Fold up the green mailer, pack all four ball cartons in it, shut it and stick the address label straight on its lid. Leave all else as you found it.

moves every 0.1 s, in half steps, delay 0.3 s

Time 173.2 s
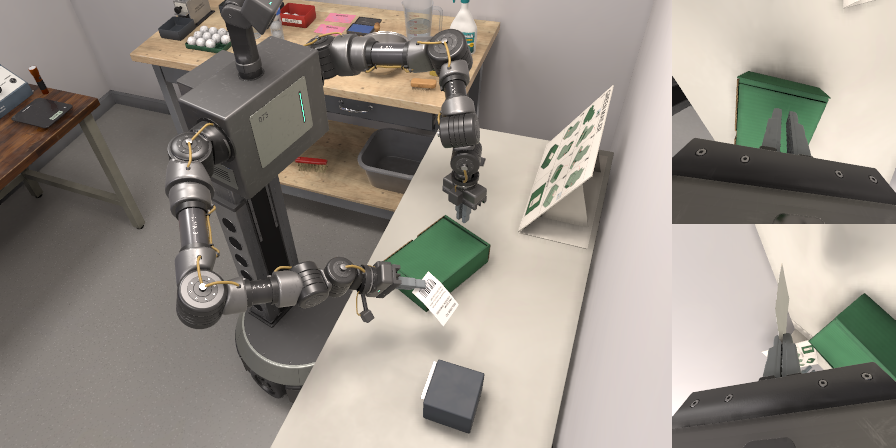C546 R518781466592539510460587530000e398737430 L551791524501600498564498423009e547700582

R515498611500516500500
R514500609500516500500
R513500594500514500500
R509500574500510500500
R506500552500508500500e548520539
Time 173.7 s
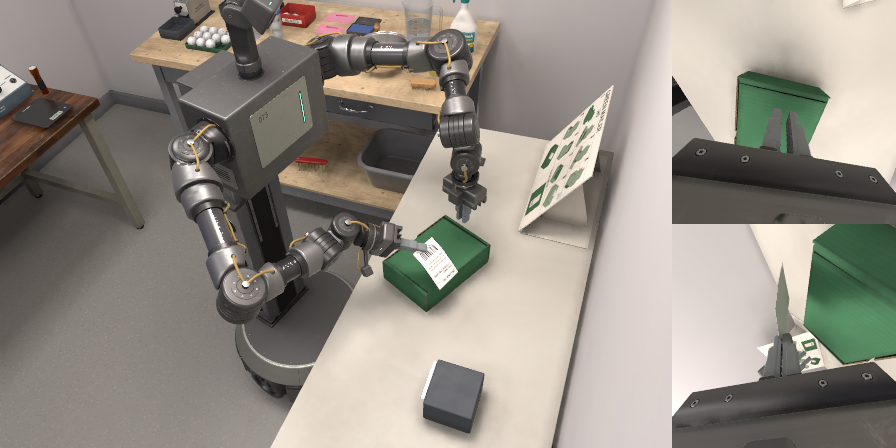C546 R522781494592539498465586536000e417746437 L551791524501600498564498423009e547700582

R503500533e537506526
R502498516499502498500e523500514
hold
hold
hold
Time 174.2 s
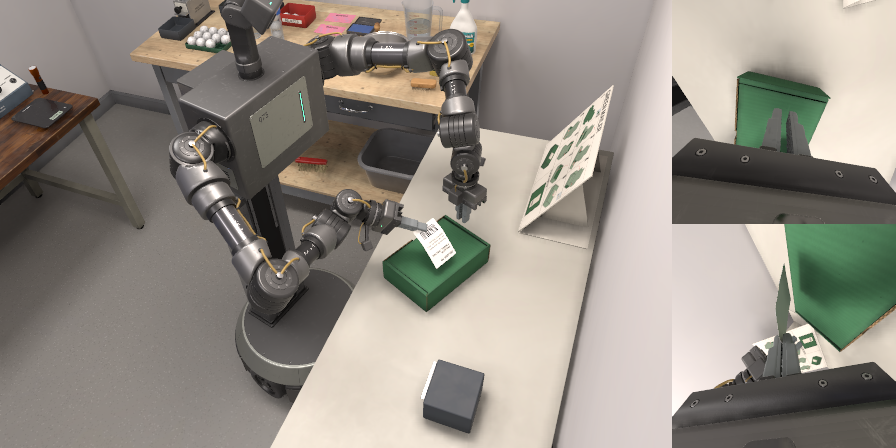C546 R524781509592539491467586539000e431755449 L551791524501600498564498423009e547700582

R500500500
R500502500
R501518497500502500500
R501534493
R501540493
R500540496
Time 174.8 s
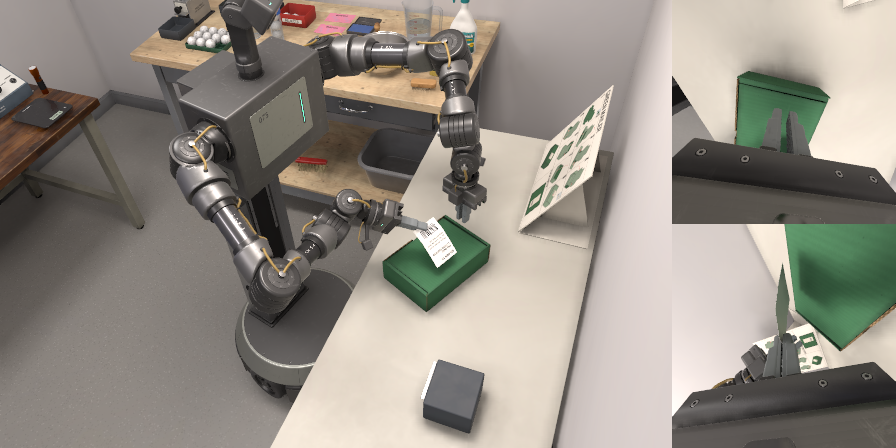C546 R524781509592538491468587538000e432755449 L551791524501600498564498423009e547700582

R492542508
R485546517e509522522
R484546519
R487542516
R490536513
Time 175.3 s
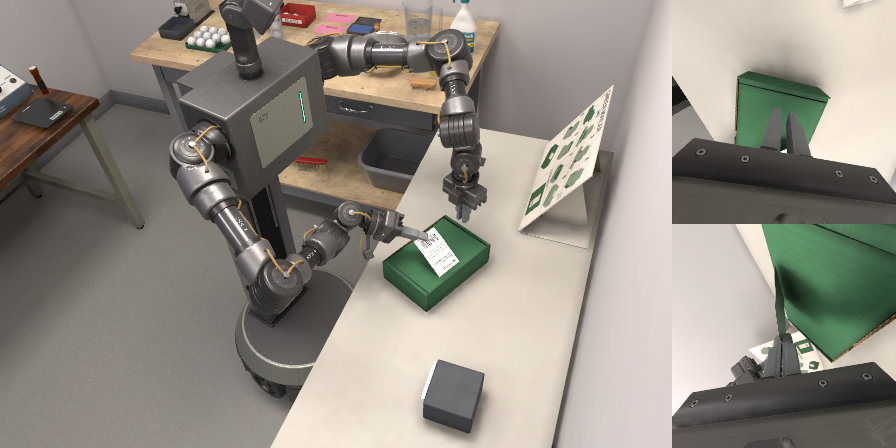C546 R524791508592538490468586539000e433759452 L551791524501600498564498423009e547700582

R492528508500500500512
hold
R496506502
hold
hold
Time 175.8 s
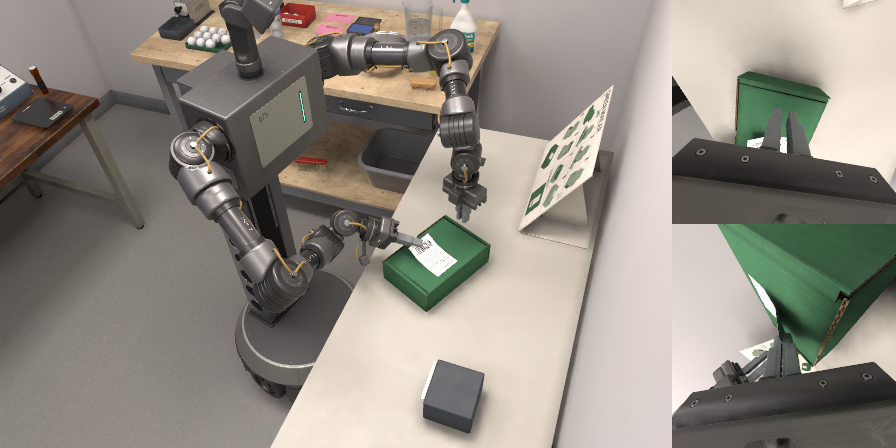C546 R521801512592538490468586539000e434765457 L551791524501600498564498423009e547700582

hold
hold
R486492502
R467484505
R444474506
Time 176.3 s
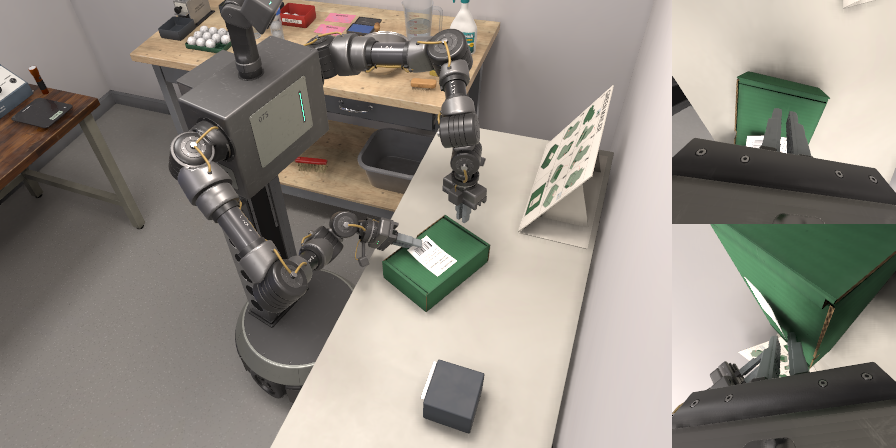C546 R521802512592538490468586539012e433765457 L551791524501600498564498423009e547700582

R431466500e461554516 L494500496
R434456482e436562507 L468506474
R445448462500502500540e424552494 L439512447
R457440448499502498540e424528479 L422516431
R464442444499500498540e431506470 L419518429
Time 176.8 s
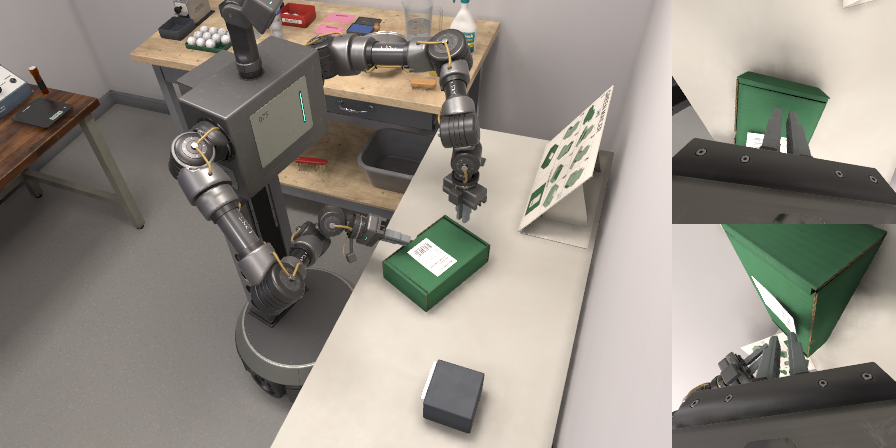C546 R511797513592539491467586539012e430770458 L551791524501600498564498423009e547700582

R475452454499500498540e445492466 L424528436
R483466470500500500538e466482471 L437540446
R494480485e483486485 L460546467
R498492494e495492493 L484546487
R500498500499500498500 L499536498
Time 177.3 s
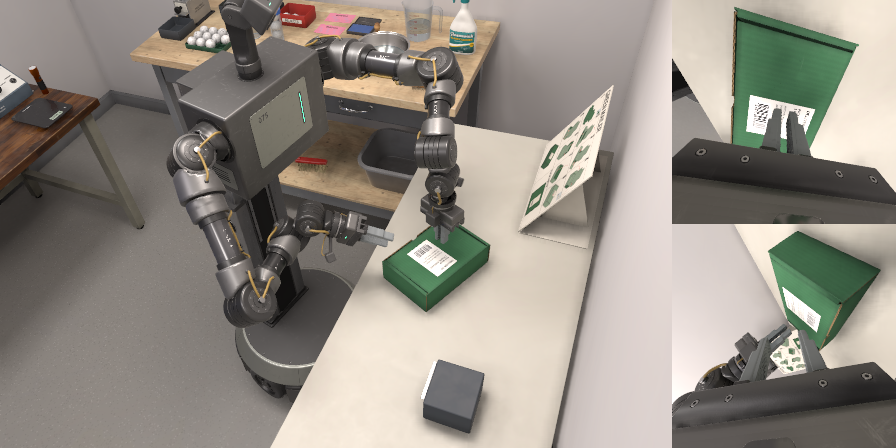C546 R500783502592539491467586539046e412776453 L533795508501600499564498423009e538704566

L501524502
L500514500
R500500500 L498510501
L500510500
hold
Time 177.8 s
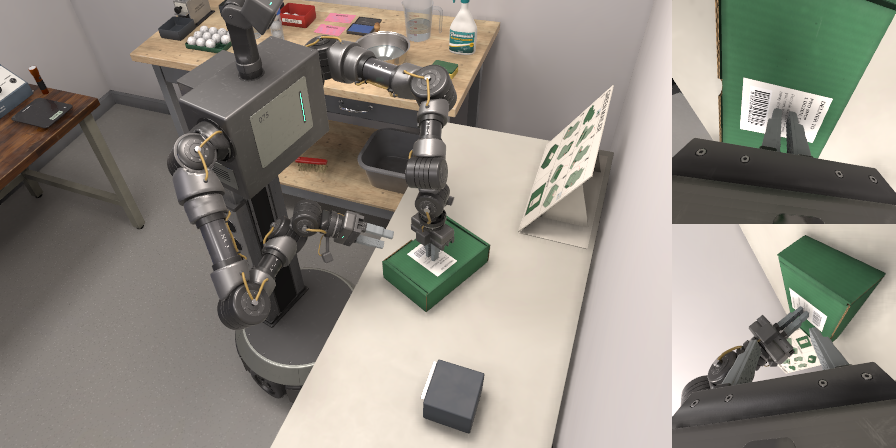C546 R499781500592538490468586538070e410775451 L528805504501600498564498423009e534711561

hold
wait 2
R503502497
hold
R503500497
hold
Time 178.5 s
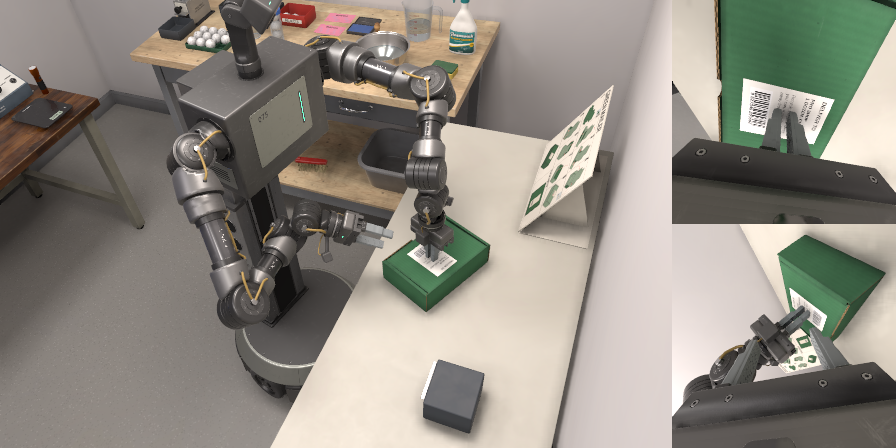C546 R499781500592538490468587538070e410774451 L528806504502600498564497423009e534712561

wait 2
L499498498
L499490498501500502538
L500488500
L501492502500500500500
hold
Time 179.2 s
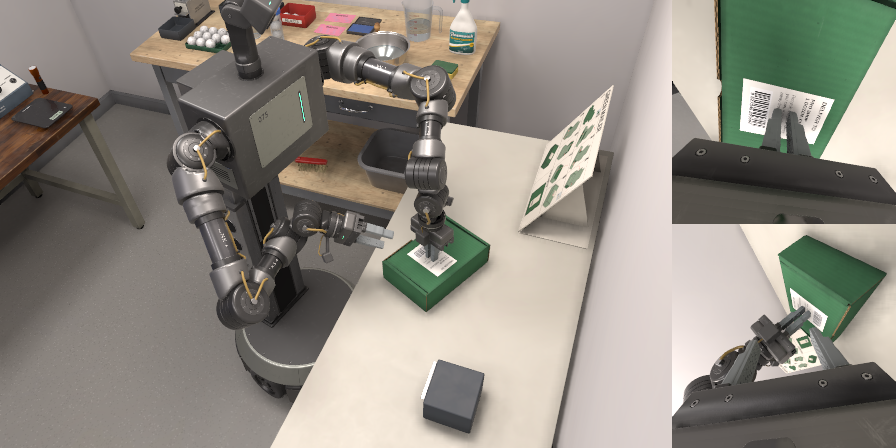C546 R499781500592538490468587538070e410773450 L528806504501600498564498423009e534712561

hold
L500500500
hold
hold
hold
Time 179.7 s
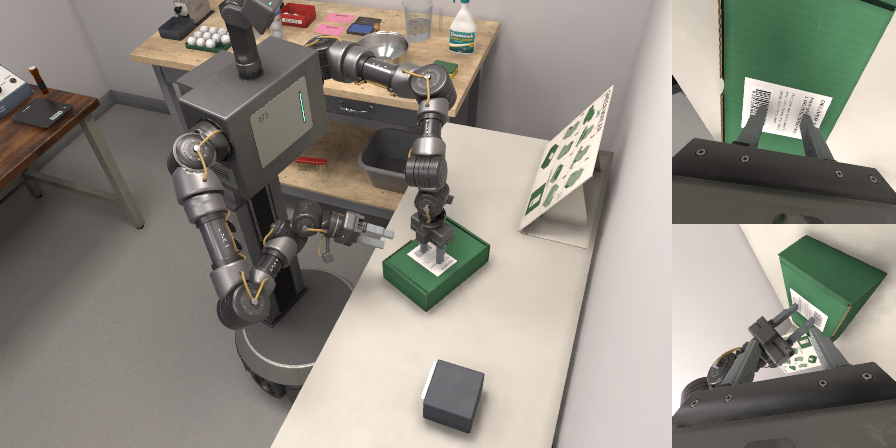C546 R499781500592538490468587538070e411773450 L528804504501600498564498423047e534710561

L500506500
L500514500
L500516500
L500508500
L500498500
L500490500500500500538
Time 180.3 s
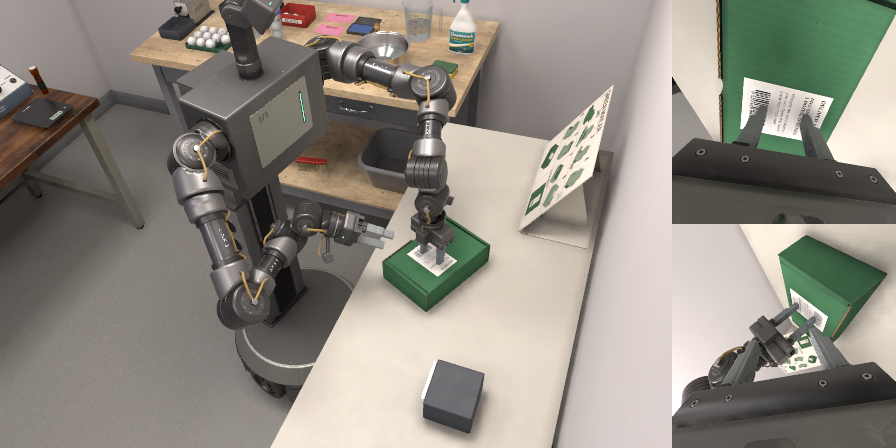C546 R499781500592538490468587538070e411773450 L528805504501600498564498423047e534711561

L500488500
hold
hold
hold
hold
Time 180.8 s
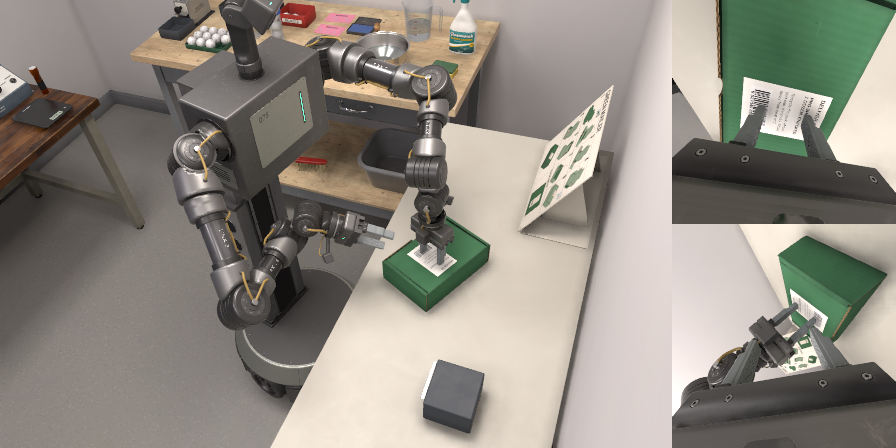C546 R499781500592538490468587538070e411773450 L528804504501600498564498423058e534711561

hold
hold
hold
L500506500
L500512500
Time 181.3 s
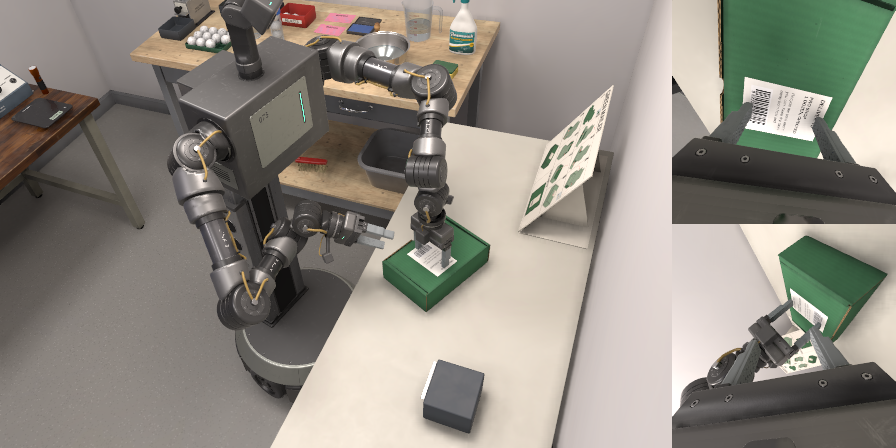C546 R499781500592538490468587538070e411773450 L528804504501600498564498423085e534711561

L500516500
L500512500
hold
hold
hold
L500498500
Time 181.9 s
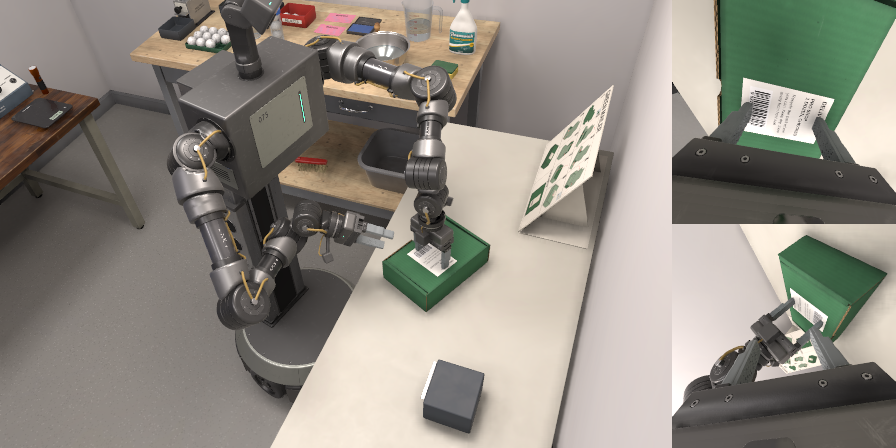C546 R499781500592538490468587538070e411773450 L528806504502600498564497423085e534712561

L501484502
L505448507
L511420517
L526422541e527440545
L542442565e540452566
L554458579e545462577
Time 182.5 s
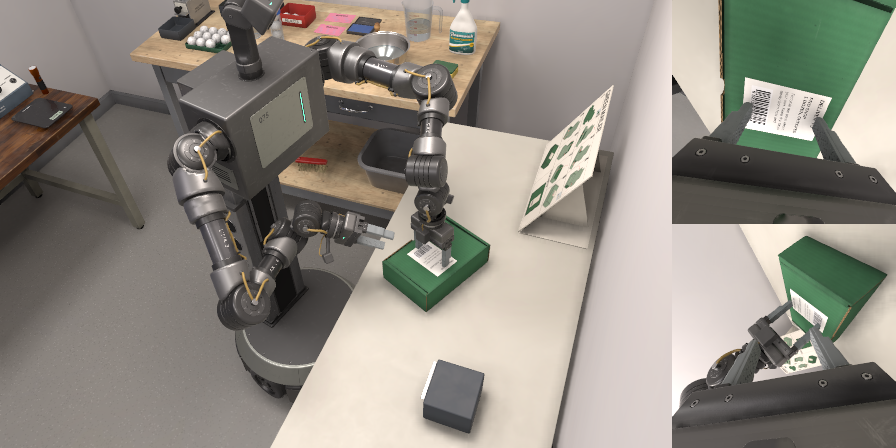C546 R499781500592538490468586539070e411773450 L528802504501600498564498423085e535709562

L558464582e542466582
L556466583e533456580
L552468580e526456578
L539472564
L530480546
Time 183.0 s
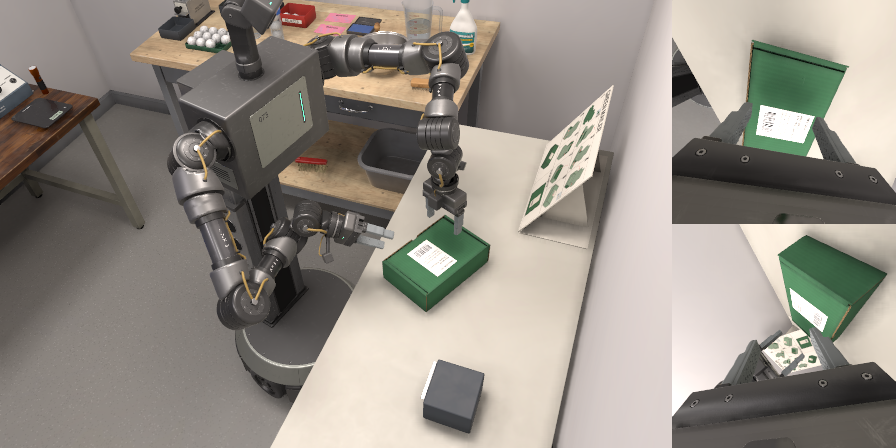C546 R499781500592538490468587538070e410773449 L539787520502600498564497423085e544697578

L516490524
hold
L500500500
hold
hold
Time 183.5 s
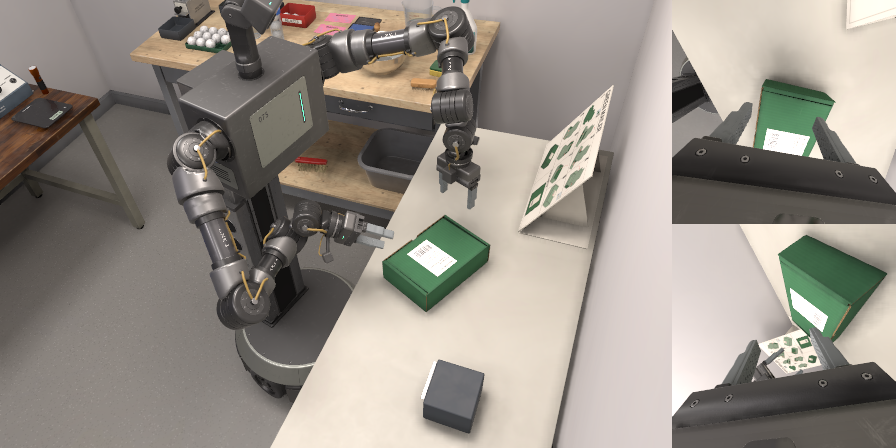C546 R499781500592538490468587538070e410773450 L548781534501600498564497423085e549690593

hold
hold
hold
hold
hold
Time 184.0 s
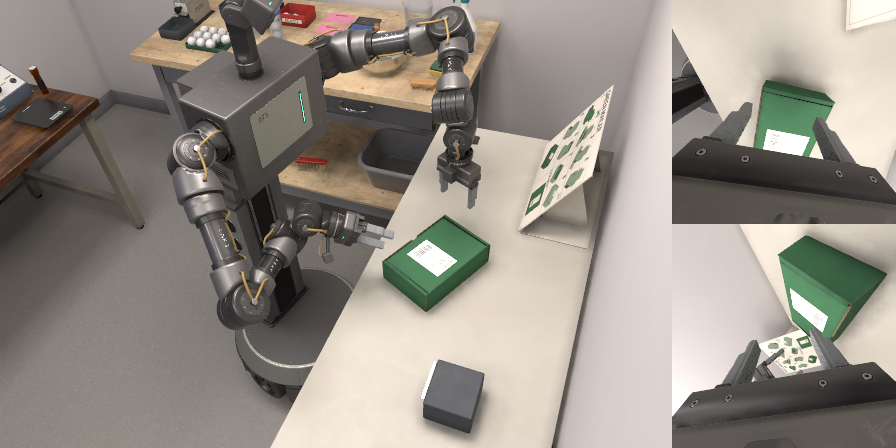C546 R499781500592538490468587538070e411773450 L548781534501600498564498423085e549690593

hold
hold
hold
hold
hold
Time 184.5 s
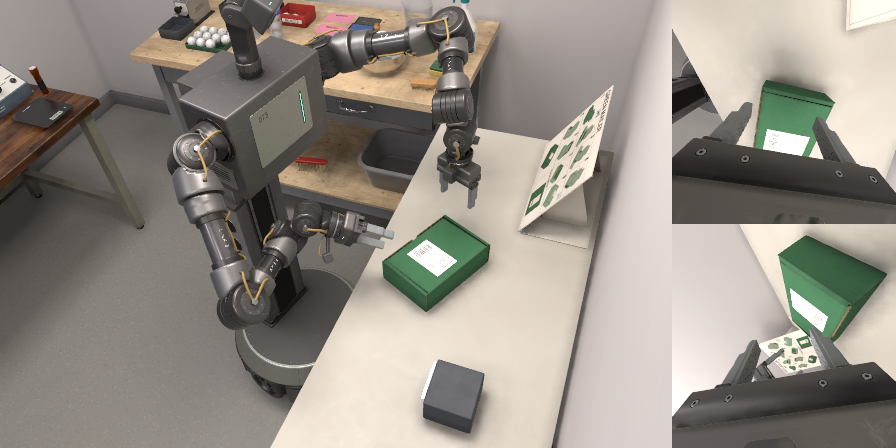C546 R499781500592538490468587538070e411773450 L548781534501600498564498423085e549690593

hold
hold
hold
hold
hold
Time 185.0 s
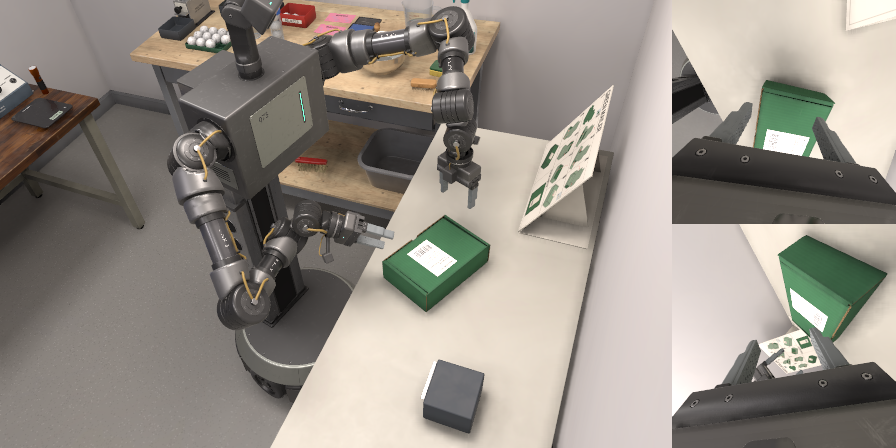C546 R499781500592538490468587538070e411773450 L548781534501600498564498423085e549690593

done
